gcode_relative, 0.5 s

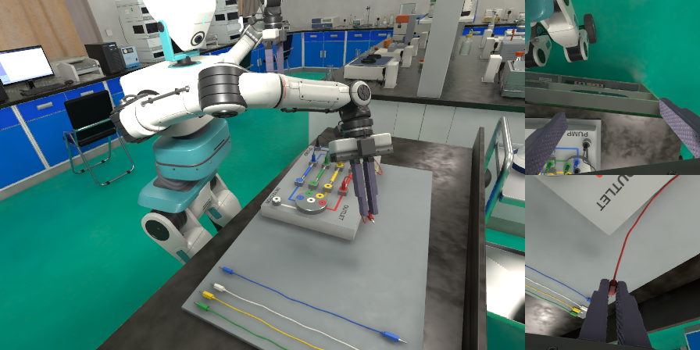R 624 -235 135, 22 -46 -86, 91 42 1, 11. L 260 320 306, 0 0 -100, 0 100 0, 128. Base. Camera 583 -778 558, -31 79 -52, 95 31 -8

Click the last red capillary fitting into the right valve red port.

T1 G91 G1 X-28.7 Y22.1 Z8.0 A19.7 B7.7 C-33.3 S0.0
